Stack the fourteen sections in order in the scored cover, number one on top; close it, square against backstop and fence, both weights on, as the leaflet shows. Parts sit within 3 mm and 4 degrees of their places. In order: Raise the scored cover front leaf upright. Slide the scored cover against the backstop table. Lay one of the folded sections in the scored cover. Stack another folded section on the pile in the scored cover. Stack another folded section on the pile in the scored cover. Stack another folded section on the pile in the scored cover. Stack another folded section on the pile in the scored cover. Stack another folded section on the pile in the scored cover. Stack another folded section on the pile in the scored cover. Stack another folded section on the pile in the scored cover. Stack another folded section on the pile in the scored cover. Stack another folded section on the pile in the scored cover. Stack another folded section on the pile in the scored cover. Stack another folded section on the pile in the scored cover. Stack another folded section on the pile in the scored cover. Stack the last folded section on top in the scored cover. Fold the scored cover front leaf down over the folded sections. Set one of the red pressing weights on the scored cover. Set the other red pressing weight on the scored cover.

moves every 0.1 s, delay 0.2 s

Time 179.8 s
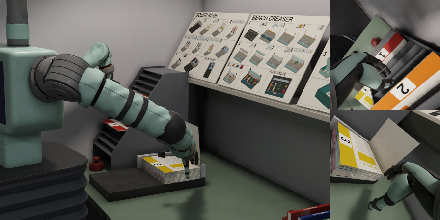C511 R523640696511594532530466589070t513498605i518581605m503581605e502578594 L454589785574556536551417525012t513473604i518449606m503449605e380577738

hold
L500499499
R500499499
L500498498
L500498498
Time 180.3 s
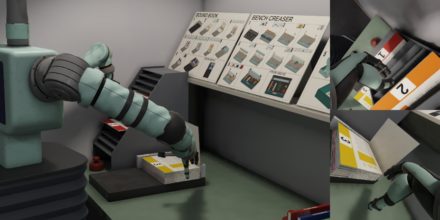C511 R523640696511594532531466589070t513498605i518581605m503581605e502578594 L454589785574556537551417524012t513473604i518449606m503449605e380577738

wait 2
L511498504
L522498509
L520498508
L513498504t500498500i500504499m500502500
L505497501501499499500t500496500i500506499m500504500
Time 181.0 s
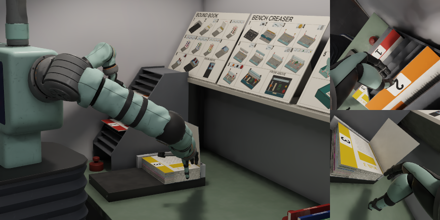C511 R523640696511594532530466589070t513498605i518581605m503581605e502578594 L459589787574556536551417524012t513473604i518449606m503449605e386575738

L500498499501499497500i500505500m500504500
L498498499502500496500t500496500i500499500m500505500
L499498499503500495500t500496500m500505500
L500498499503500494500t500501500m500503500
L498499498503500493500t501490497i499509498m500503498
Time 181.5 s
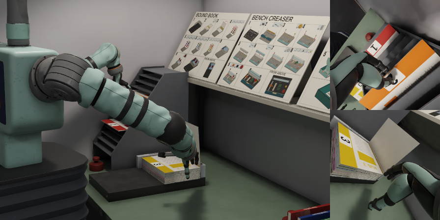C511 R523640696511594533530466589070t513498605i518581605m503581605e502578594 L463589789576552538547415523004t513469604i518452605m503453605e387575737

L490499494505500489500t503478490i499517494m501506496
L480499489507500485500t504471484i499521490m501509494e467532488
L472499486508500484500t504473485i498518490m501510494e461535483
L467500483508501484500i498519490m500511495e457534479
L463500481508501484500e455533473
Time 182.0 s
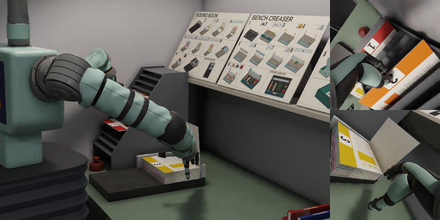C511 R523640696511594532530466589070t513498605i518581605m503581605e503578594 L457589786585531542528405514000t513465603i518455605m504455605e373588732

L461500480508500484500m500510495e455531467
L460499478507500486500e458526464
L462498475505501489500e462520465
L473496465503507493500e467511473
L487496455501514498500e472504483
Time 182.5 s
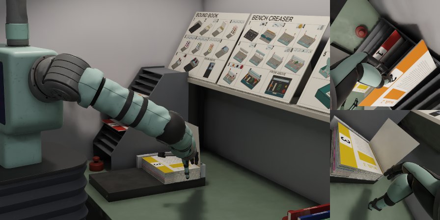C511 R523640696511594532530466589070t513498605i518581605m503581605e502578594 L436588775590501544501400500000t513466604i517456604m505456604e348603715

L500496450500517500500e481499492
L510496448499518501500e490498498
L518496449499516502500e500498502
L523496450499513503500t503472485m499508496e509500505
L527496452500508503500e519502507
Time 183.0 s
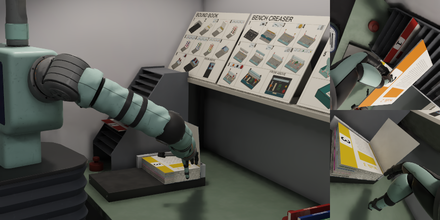C511 R523640696511594532530466589070t513498605i518581605m503581605e502578594 L434587750598498520498400499000t513467604i517456604m505457604e340604710

L530500455500503504500e527505506
L530511464499498503500e530512494
L529522474499494502500e528518479
L528528479499493501500e525519473
L527529482500492501500e522516472
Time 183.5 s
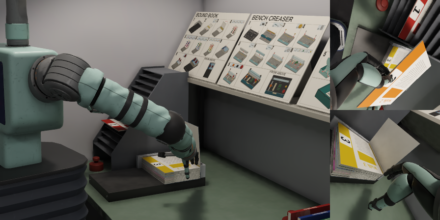C511 R523640696511594532530466589070t513498605i518581605m503581605e502578594 L450590727599504515504400500000t513467604i517456604m503457604e353609707

L525530485500492502500m501507497e521513474
L525531488499493502500e519509477
L524532491499493502500e518507480
L523532493499492502500e517504485
L522533495499492503500e515500498
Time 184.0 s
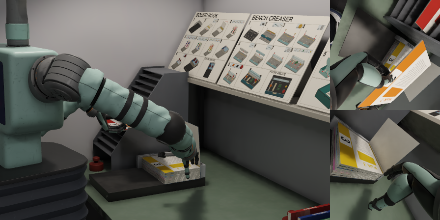C511 R523640696511594533531466589070t513498605i518581605m503581605e502578594 L465608720596507529506400502000t513467604i517457604m504456604e364616694

L522533498499493503500e516498504
L521534501499493503500e517497507
L518532503499494503500e517495509
L510520503499496502500e511496506
hold
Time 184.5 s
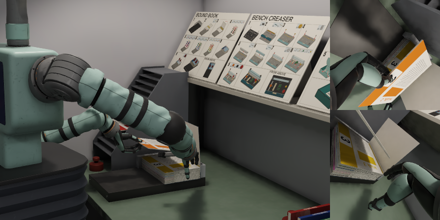C511 R523640696511594533531466589070t513498605i518581605m503581605e503578594 L477625719591511541510401505000t513467604i517457604m504456604e372615694

hold
hold
hold
hold
L499499501
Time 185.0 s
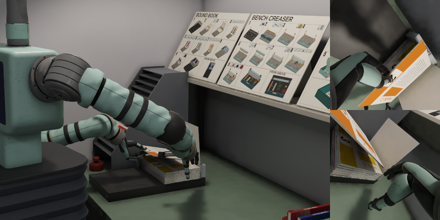C511 R523640696511594533530466589070t513498605i518581605m503581605e502578594 L480630719589514544512401506000t513467604i517457604m504456604e374614695

L499499501
hold
hold
L504500503498499508500e516496505
L509502506495498515500e529489514
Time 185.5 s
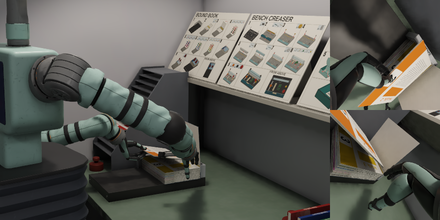C511 R523640696511594533530466589070t513498605i518581605m503581605e502578594 L480630720589514544512401506000t513467604i517457604m504456604e374614695

L511508508493498517500e532485519
L512512509493499516500e532483518
L511511509493499514500e530484513
R498498502 L510508508493500511500e527483512
R493499515 L510507507493500510500e525482513
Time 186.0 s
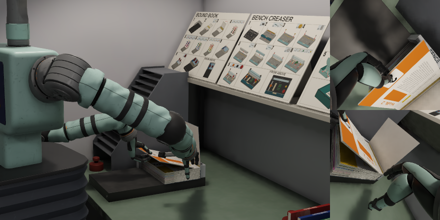C511 R523640696511594533531466589070t513498605i518581605m503581605e502578594 L485636724581541543537409516000t513467604i517456604m504456605e387608702

R489500529 L509505507493500509500t502479490i500514494m500506497e524483509
R488501534 L505502505495500506500t500493498i500505498m500503499e517489504
R489502531 L501499502497500504500t501501500i501500499m500501499e510493502
R492503521 L500498500499500503500t501502500i502500499m500500499
R495505511 L500498500499500503500t501503500i501500499m500499499e507493505
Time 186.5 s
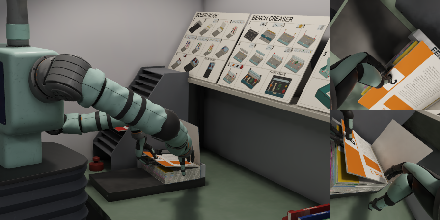C511 R519642710511594532530466589070t513498605i518581605m503581605e497578609 L489640727572558537552419527000t511466604i516454605m504454606e400600707

R498507504 L501498500499500503500t501503500i500499500m500499499e506491507
R499508501 L501498500499500503500t501504500i500497500m501497499e506492506
L500498500498500503500t501504500i500497500
R499500499 L496498498498500503500t500502500
L478498489
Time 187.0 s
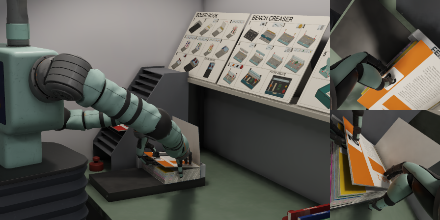C511 R518645714511594533530465589070t513498605i518581605m503581605e493580614 L490640727569563536556422529009t513471604i517450605m504450605e403597710

L462498481
L471498486m499499500
L489499495i501500500
Lt500501501
Li501499501
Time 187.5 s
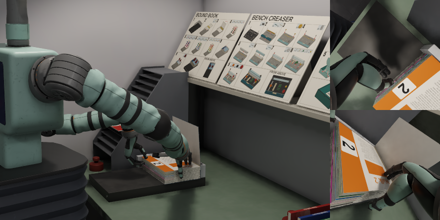C511 R517646714511594533530466589070t513498605i518581605m503581605e493580614 L478640722568564535557423529010t512472604i517450605m504449605e393603709

hold
hold
L498498498
hold
hold
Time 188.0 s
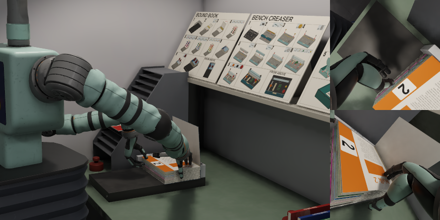C511 R518646714511594533530466589070t513498605i518581605m503581605e493580614 L479640722568564535557424529012t512473605i518448606m504449605e393603709

hold
R501489490 L495488508502501500500
R504481480 L487478516504502500500
R506485474e519490473 L475476514506502498500
R507492471e516492474 L463476512508502495500e463507508
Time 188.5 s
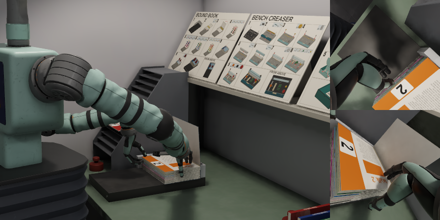C511 R519642710511594533530465589070t513498605i518581605m503581605e497579608 L476636726568563536558423526012t512473605i518448606m504449605e390602712

R507494470e513496473 L458476511509501494500
R507495473 L458478512509500495500
R505497483 L460479516508500495500
L463482520506501496500
L467486526502500498500e465492510
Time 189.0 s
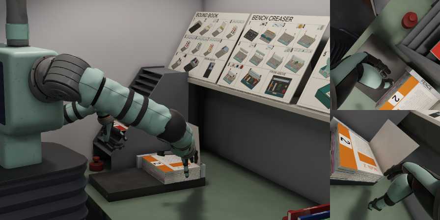C511 R523639696511594533531465589070t513498605i518581605m503581605e503577594 L455623733575550544550414512012t512473605i518448606m504449605e367604717

L471489531499500499500e470490509
L475493536497500500500e475486512
L478495541494499501500e482485513
L481497542493499501500e488486513
L483498540493499501500e494486512
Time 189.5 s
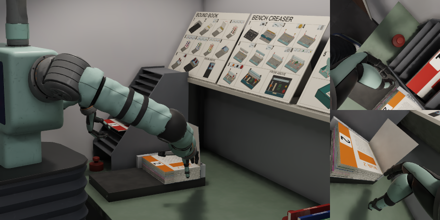C511 R523639696511594532530466589070t513498605i518581605m503581605e503576594 L439618752576550542549414515012t512473605i518448606m504449605e352597723

L487498537495499502500e499489511
L492499533496500501500e504491510
L497500527497500501500e508494508
L500500521
L501499511
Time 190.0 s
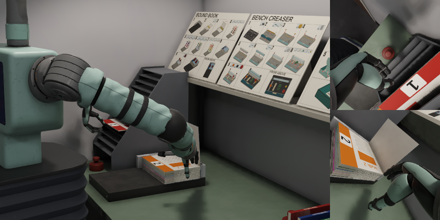C511 R523639696511594532530466589070t513498605i518581605m503581605e503577594 L434619772575556536550417524012t512473605i518448606m504449605e351592729

L500498502
hold
hold
hold
hold
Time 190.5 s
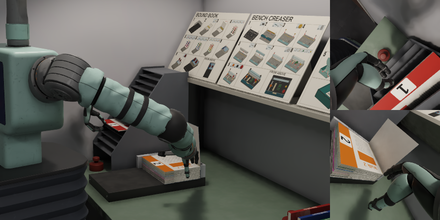C511 R523639696511594533530466589070t513498605i518581605m503581605e503577594 L434619775574556537550417524012t512473605i518448606m504449605e353591729

hold
L501498499
hold
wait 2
L511498504
L523499510
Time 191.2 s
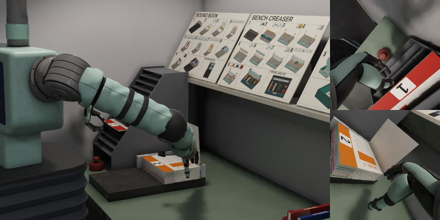C511 R523639696511594532530466589070t513498605i518581605m503581605e503577594 L434619775574556537550417524012t512473605i518448606m504449605e353591729

L521499509
L513498505t500497500i500504500m500502501
L505498501501500499500t500495500i500507500m500504501
L501498499501500497500t500495500i500507499m500505500
L499498498502500496500t500495500i500501499m500506500
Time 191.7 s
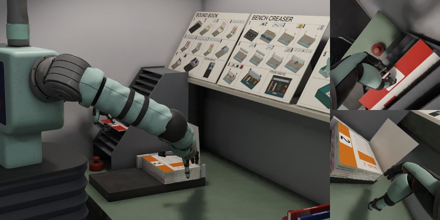C511 R523640696511594532530466589070t513498605i518581605m503581605e503577594 L443619779574556537550417524007t512471605i518451606m504450606e362590732

L499498498503500495500t501500500m500506500
L499498499503500494500t501494498i499505498m500502499
L498498498503500493500t502482492i499513495m500505496
L490500494505500489500t503472486i498519492m501508494e481515484
L481500489507500485500t504470484i498520490m501510494e468520475
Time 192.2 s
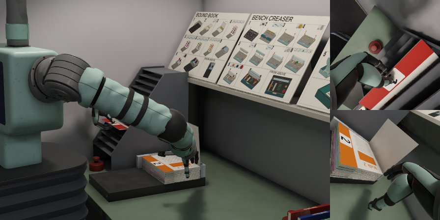C511 R523639696511594532530466589070t513498605i518581605m503581605e503577594 L443619779580546539541411520000t513468604i518455605m503455605e358593729

L472500486508500484500e460519468
L466500483508500484500e457517462
L462500481509500483500e450509461
L459500479509500484500e442495466
L458498477507500486500e440481473
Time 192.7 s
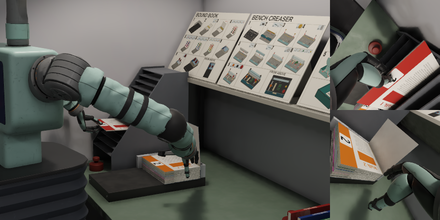C511 R523639696511594533530466589070t513498605i518581605m503581605e503576594 L428619772589515544513401507000t513466604i518456605m505456604e335601711

L461497475505501489500e442467482
L472496465503507493500e449453497
L486496453501513497500e461446511
L500496449500517500500e478450521
L511496448499518501500e494460526
